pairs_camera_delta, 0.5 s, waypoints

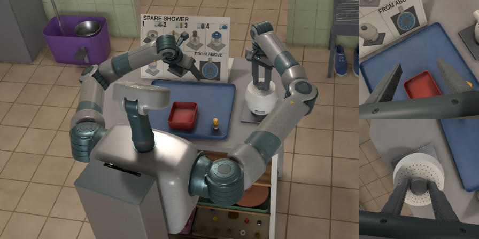R 334 -143 2070, 11 71 69, -70 -44 56, 47. L 42 -189 2105, 35 32 88, 84 31 -45, 78. Base. Camera 1537, -11 -71 -70

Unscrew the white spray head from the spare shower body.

R: position x=+0 y=+0 z=+0 rotation rx=+6.6 ry=+44.1 rz=+43.3 | L: position x=+0 y=+0 z=+0 rotation rx=+0.0 ry=+0.1 rz=+0.0 | base forward=+0 left=+0 turn_left=+0.0
